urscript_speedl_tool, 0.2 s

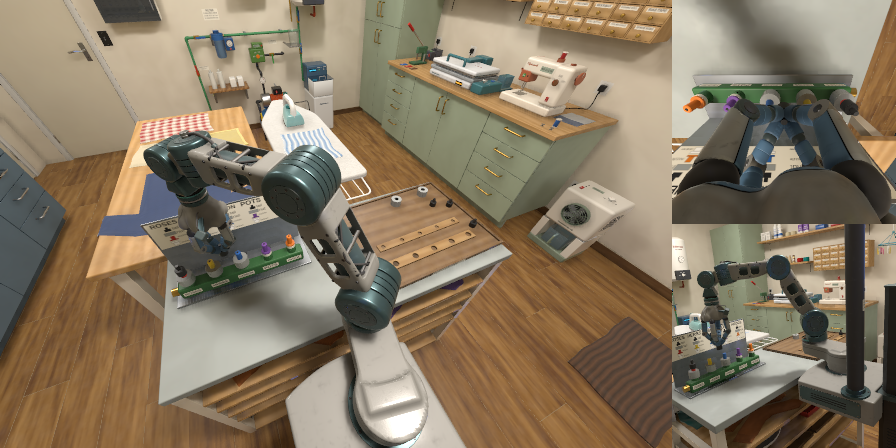R -312 515 423, 1 100 -1, -93 1 37, 6, tips 0 -13 157, 13 0 157, 0 13 157, -12 0 157. Base. Head -23 46. Camera 703, 0 72 70, 100 0 0

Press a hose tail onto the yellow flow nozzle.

speedl(in_tool([0.067, 0.131, 0.000, 0.00, 0.00, 0.00]), a=5)
rq_move(255)
set_thumb([0.000, 0.000, 0.000])
set_index([0.000, 0.000, 0.000])
set_middle([0.000, 0.000, 0.000])
set_ring([0.000, 0.000, 0.000])
set_base([0.000, 0.000, 0.00])
set_head([0.00, 0.00])
